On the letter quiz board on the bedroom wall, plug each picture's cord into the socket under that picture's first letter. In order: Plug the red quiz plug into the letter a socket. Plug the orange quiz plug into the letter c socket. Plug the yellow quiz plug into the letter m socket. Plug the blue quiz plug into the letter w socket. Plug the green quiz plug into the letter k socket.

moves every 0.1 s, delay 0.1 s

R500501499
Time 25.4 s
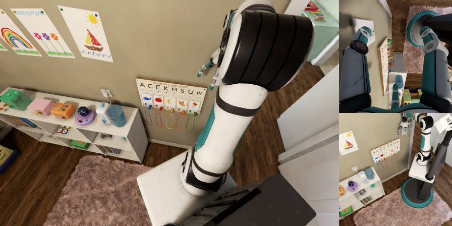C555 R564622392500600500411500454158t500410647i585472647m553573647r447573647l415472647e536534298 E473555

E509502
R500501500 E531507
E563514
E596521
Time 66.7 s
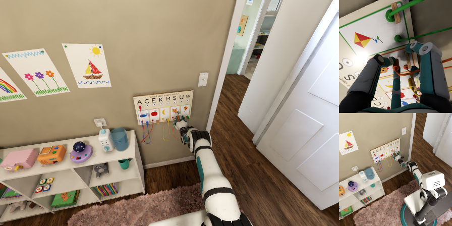C540 R522710483479500598407531480034t500487646i547485646m529540646r496512647l450484647e538636355 E488540

R503482488
R503490488
R502495492
hold
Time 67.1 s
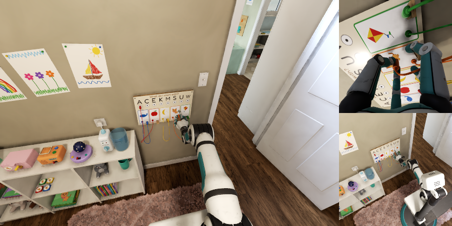C540 R523703478480500598407531480034t500487646i547485646m529540646r496512647l450484647e539625355 E488540

hold
hold
hold
hold
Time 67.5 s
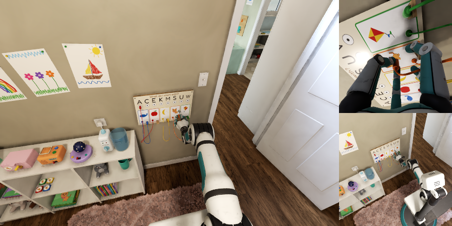C540 R523703478479500598407531480034t500487646i547485646m529540646r496512647l450484647e539624355 E488540

hold
hold
hold
Rt500501501i488504501m492490501r496496499l514504500
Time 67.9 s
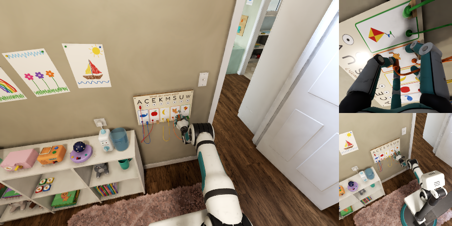C540 R523703478479500598407531480034t500487646i547485646m529540646r496512647l450484647e539624355 E488540

Ri492503503m495493503r493493498l508502503
Rt500503502i492503503m495493503r491491497l508503503
Rt500505499i491503502m495493502r494490495l509503502
Rt500508497i490503501m493490500r501490494l511504500
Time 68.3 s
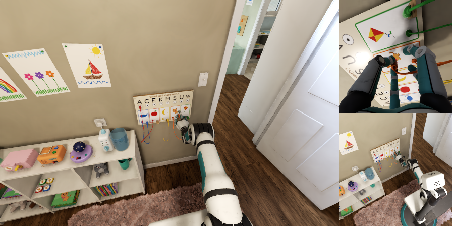C540 R523703478479500598407531480032t500485649i539487649m524533649r486509647l458487649e539624355 E488540

Rt500509494i489504500m492489499r510493494l513504500
Rt500509492i487504499m492488498r519496495l513504499
hold
hold
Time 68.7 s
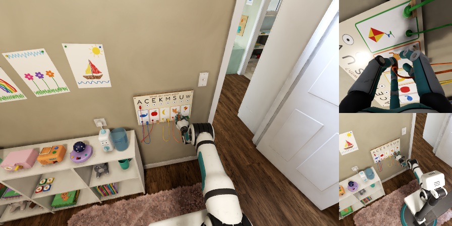C540 R523703478479500598407531480019t500489646i526492650m515521648r490513648l472491649e539624355 E488540

hold
hold
R500501498t500497502i495502498m498498499r495494500l505501498
R501501493t500496502i492503498m496495499l508502498
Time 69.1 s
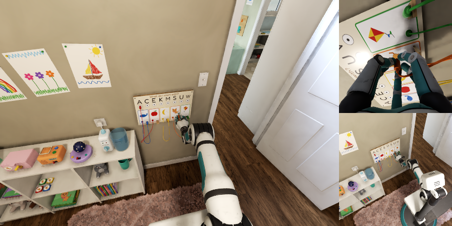C540 R523703478479500598407531480016t500489645i521493649m513517648r498515647l476492649e539624355 E488540

R503500486i491503498m495494499l509503498
R505500476i493502499
R505499469m496495499l505502499
R495495469i499500499m496496500l505502500
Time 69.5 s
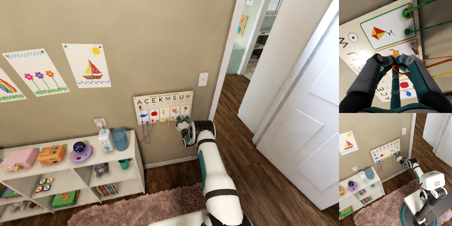C540 R525703470479500598407531480014t500484647i514495648m509512647r492511648l485495647e539620355 E488540

R482490473m498497500l500501500
R468485478t500507497i490504495m495494496r507490494l507502496
R459481482t500512493i482506489m491487489r512484488l515505490
R454479486t500516491i477508485m487483485r515480484l521507486
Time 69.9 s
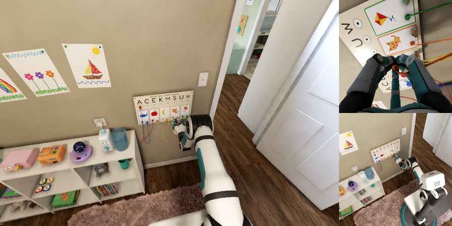C540 R515698459480500598407531480011t500485647i513495647m508510647r492510648l486495647e534610354 E488540

R453479488t500516491l520506487
R453480489t500515491m488484487l519506487
R454480490
R453479491
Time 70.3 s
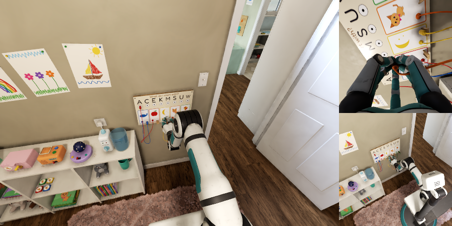C540 R495688454480500598407531481009t500486646i512496647m507510646r493510647l487496646e521601349 E488540

R453479492
R453480497
R454481505
R459484518
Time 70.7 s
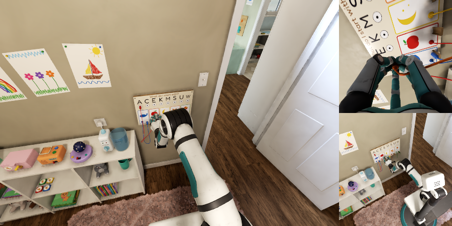C540 R474680452480500598407531481009t500486646i512496647m507510646r493510647l487496646e510595343 E488540

R467487528
R478493531
R487497527
R495500521
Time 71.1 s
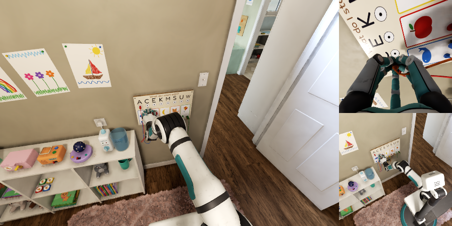C540 R461675464480500598407531481009t500486646i512496647m507510646r493510647l487496646e504600342 E488540

R498500515
R500500507
hold
hold
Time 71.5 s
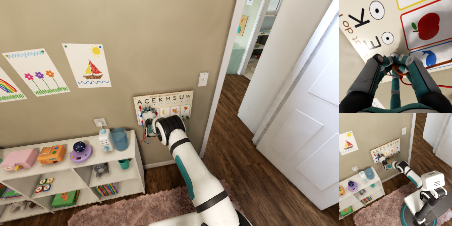C540 R460675469480500598407531481009t500486646i512496647m507510646r493510647l487496646e504605344 E488540

hold
R499500503
R498500505i479506486m489483486
R499500506
R499499507
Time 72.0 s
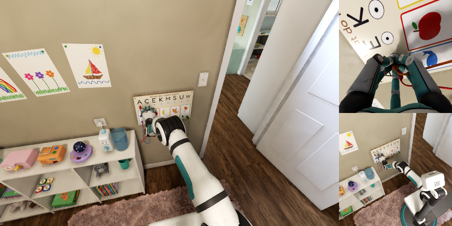C540 R459675470479500598407531480009t500486646i512496647m507510646r493510647l487496646e504606344 E488540

R499499508
R499500509
R498499512
R498498514
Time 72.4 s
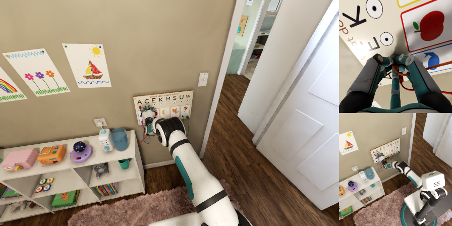C540 R459675473480500598407531480009t500486646i512496647m507509646r493510647l487496646e504608345 E488540

R498498516i478507486m488484487
R497499516
R497499515
R497499515
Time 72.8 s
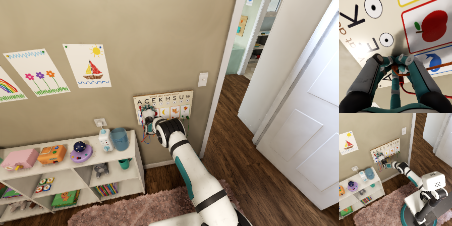C540 R458675476480500598407531481008t500485646i512495646m507508645r493509647l487495645e504610346 E488540

hold
hold
hold
hold
R499499509
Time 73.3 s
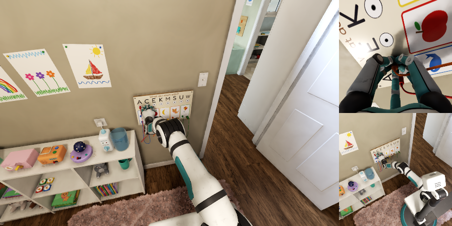C540 R458675476480500598407531481008t500485646i512495646m507508645r493509647l487495645e504610346 E488540

R500499503
R500499500
R501499499
R501499499
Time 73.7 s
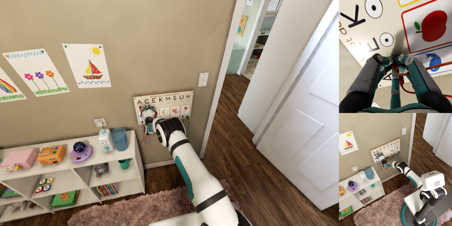C540 R459675474480500598407531480009t500485646i512495646m507509645r493509647l487495646e504608345 E488540

hold
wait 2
Rt500512494i483506490m491488491r510485489l515505491
R501499498t500504498i494502497m497496497r504495497l505502497
R501499497t500499500i500499500m500501500r500501500l499500500
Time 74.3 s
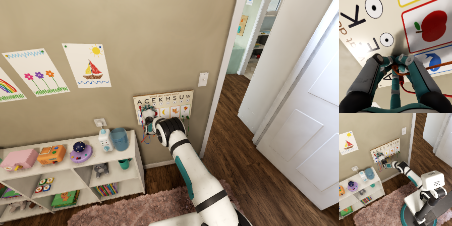C540 R459675474479500598407531480009t500485646i512495647m507509645r493509647l487495646e505608345 E488540

R501500496
R502500493t500499499i500500499m500500499r500500499
R503500490i500500499m500500499r500500499l499500499
R504500483t500497499i502500499m501502499r498502499l497499499
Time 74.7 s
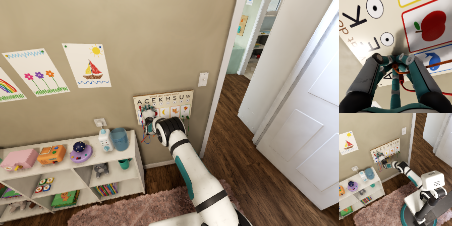C540 R459674473479500598407531480013t500483647i515494648m508511646r493511648l485495646e505607344 E488540

R505501477t500494500i507498499m504506500r494507499l493498500
R508501469t500490500i511497499m507509500r492510499l490497501
R513504464t500491500i511497500m507510501r492510500l490497501
R520512467t500494500l493498501
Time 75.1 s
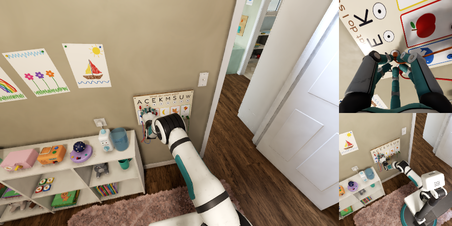C540 R460674465479500598407531480021t500479646i518494646m510514645r490514646l482494645e504600342 E488540

R527523476
R534531488
R537535496
R537537502
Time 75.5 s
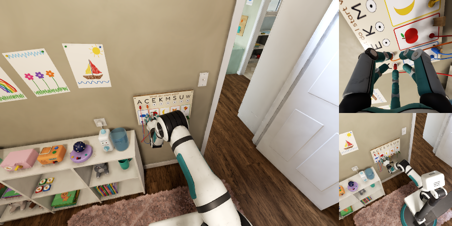C540 R472683453479500598407531480040t500472646i527491646m516522646r483523646l474492646e507598343 E488540

R536538505
R536538507
R536537508
R535537511
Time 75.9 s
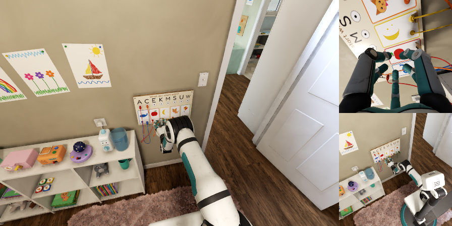C540 R487699455479500598407531480040t500472646i527491646m516522646r483523646l473492646e515611350 E488540

R532535514
R525529520
R517521525
R507512527
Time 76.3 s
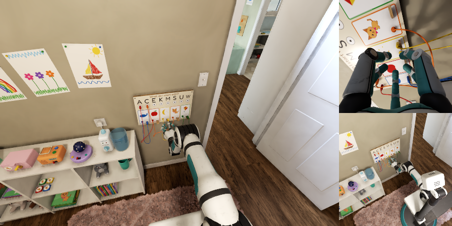C540 R499712460479500598407531480040t500472646i527491646m516522646r483523646l473492646e523626353 E488540

R498505527
R495500525
R495500521
R496500518
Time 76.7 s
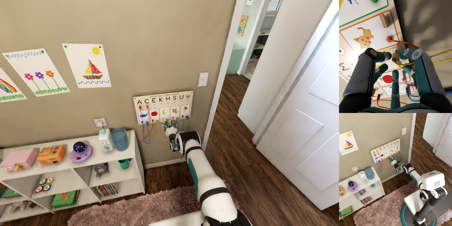C540 R501717473479500598407531480040t500472646i527491646m516522646r483523646l473492646e526637353 E488540

R497500514
R499500508
hold
hold
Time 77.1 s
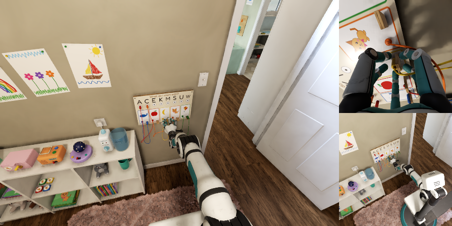C540 R500716479479500598407531480040t500472646i527491646m516522646r483523646l473492646e526642352 E488540

hold
Rt500508500i512496500m507510500r506493500l488496500
Rt500514501
Rt500514500i512496500m508510500r506492500l488496500
Rt500510500i513496500m508511500r505492500l486495500
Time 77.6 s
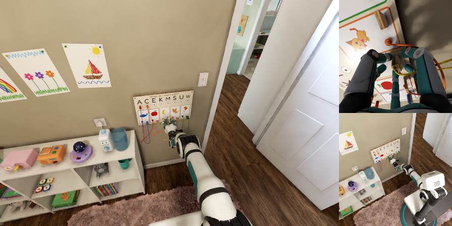C540 R500717479479500598407531480037t500478647i534489646m520528646r487519647l466489646e526642352 E488540

Rr505493500l486495500
Rt500504499
Rt500506499m502503500r503495499
Rt500507498r505493497
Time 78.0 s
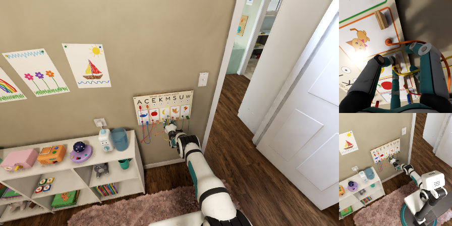C540 R500716479479500598407531481035t500486647i546485647m528538646r491513648l452484646e526642352 E488540

Rt500508497r506491495
Rt500509495r507488493
Rt500509493r508486491
Rt500509492r509485490
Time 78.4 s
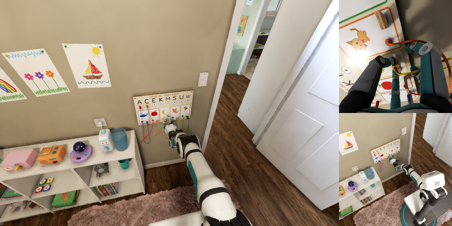C540 R500716479480500598407531481035t500487648i547485647m529539646r492512648l449483646e526642352 E488540

hold
Rt500501500i498501500m499499500r501498499l501501500
R500501499t500499501i495502500m497496500l505502500
R500499499
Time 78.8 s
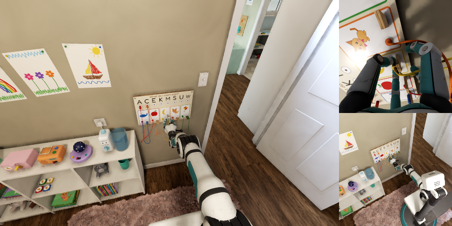C540 R500716479479500598407531480034t500486646i547485647m529539646r493511647l449483646e526642352 E488540

R500493500t500500499i495501500l505501500
R500486501i495501500m497496500l505501500
R500480501i495501500
R501479499i495502500m497496500l504502500
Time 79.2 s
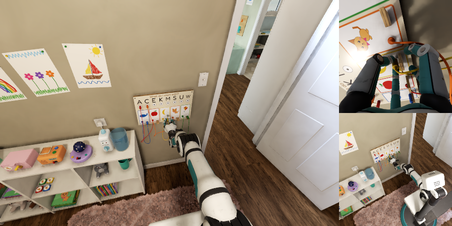C540 R500713479479500598407531480033t500484647i541487647m526535646r492512648l455485646e525638353 E488540

R501480497i495502500m497496500l504502500
R502484496i495502500l504502500
R502489495i495502500m497497500l504501500
R502492495i495501500m497497500l504501500
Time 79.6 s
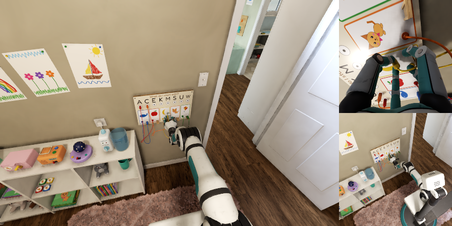C540 R500705478479500598407531480029t500484647i535489647m522531646r492512648l459487646e525629354 E488540

R501494495i495501500m497496500l504501500
R501494495i495501500l504501500
R501494495i495502500m498496500l504501500
R502494495i495502500m498496500l504501500
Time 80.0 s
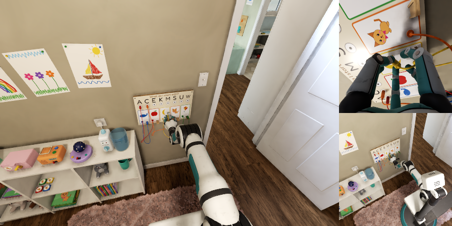C540 R500702476479500598407531480026t500484647i530490647m519527646r493511648l464488646e525624354 E488540

R502495495i495502500m498496500l504501500
R502493495i495502500m497496500l504501500
R502493495i495502500l504501500
R502494495i495502500m497497500l504502500
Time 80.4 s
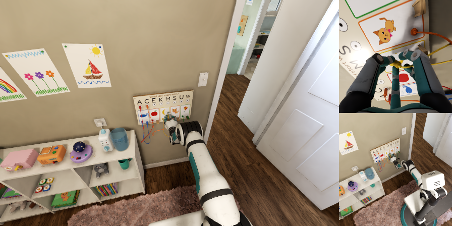C540 R501699474479500598407531480022t500484647i524492647m517523646r493511647l468489646e525619353 E488540

R502494496i495502500m497496500l504502500
R502492496i500500499m501500500l504502500
R502485495i501500499m501501500l504501500
R503477495l504501500
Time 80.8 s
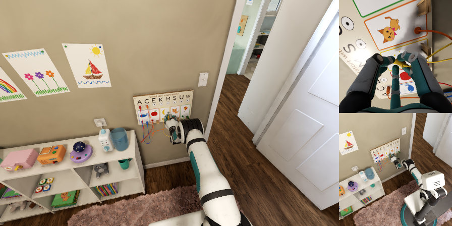C540 R502696472479500598407531480019t500485646i520493647m514521647r493510647l472491646e526615353 E488540

R503466498l505501500
R503459502
R501462508l505501500
R499473514l505502500
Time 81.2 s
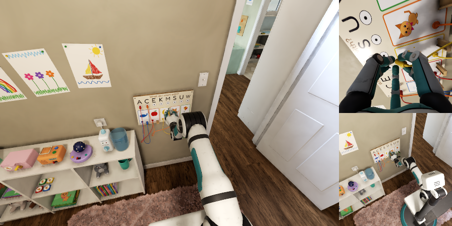C540 R502682471479500598407531480020t500485646i522493646m516523647r493510647l477493647e527603351 E488540

R498486515l505502500
R498494513l505502500
R499499507l505502500
Rl505502500
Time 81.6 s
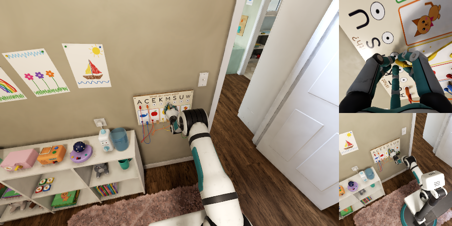C540 R502675477479500598407531480020t500485646i522493646m516523647r493510647l482494647e527600350 E488540

Rl505502500
Rl505502500
Rl506502500
Rl506502499
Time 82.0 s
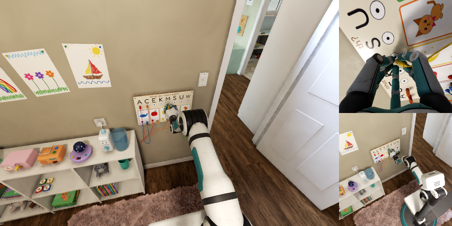C540 R501675478479500598407531480020t500485646i522493646m516523647r493510647l487496647e527601350 E488540

Rl508502501
Rt500502499i497501499m497496498r502496498l509503499
Rt500508496i489504495m492489495r507489493l513504491
Rt500513493i482506490m488483490r511483487l519507483
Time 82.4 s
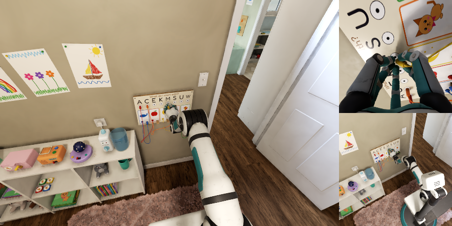C540 R501675478479500598407531480020t500485646i522493646m516522647r494510647l493497650e527601350 E488540

Rl516506485
Rt500503498i496504498m499495498r503493496l505503494
Rt500498500i503503501m502501501r500497499l500501498
Rr501497499l500501498
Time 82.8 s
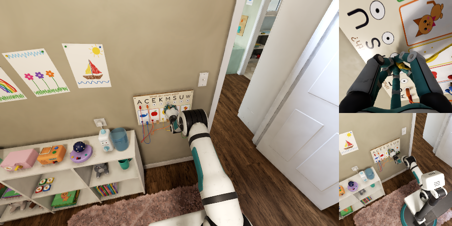C540 R502675478479500598407531480011t500488645i515491644m510517644r497508645l495498646e527601350 E488540

hold
Rm501498499
Rr502496498
Rl501502499
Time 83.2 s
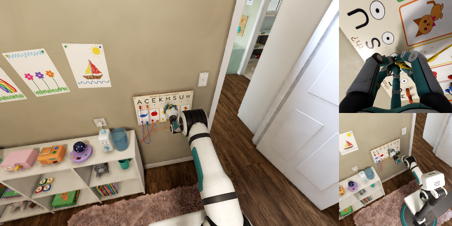C540 R501675478479500598407531480016t500486645i519492645m513520646r497509646l493497645e527601350 E488540

hold
hold
hold
hold
hold
Rt500501500
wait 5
Rt500502499
hold
hold
Rt500501500l501501499
Rr502496498
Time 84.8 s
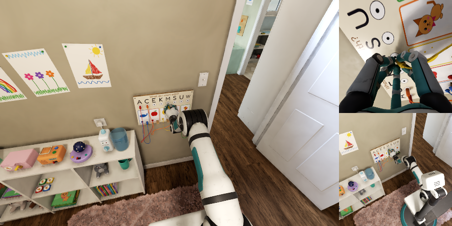C540 R501675478479500598407531480015t500486645i519492645m513520645r497509646l493498645e527601350 E488540

hold
hold
hold
hold
Rl501501499
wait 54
R501499500497500500500
R501497500494500499500
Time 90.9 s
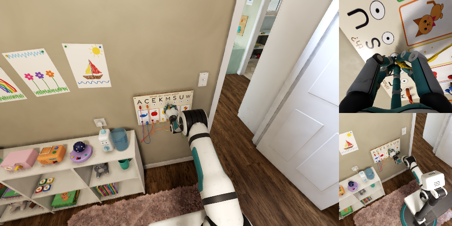C540 R501675478479500598407531480015t500486646i519492645m513520645r498509646l492497645e527601350 E488540

R501494501490500498500
R500494502487500497500
R500494503487500497500
R500495504487500497500
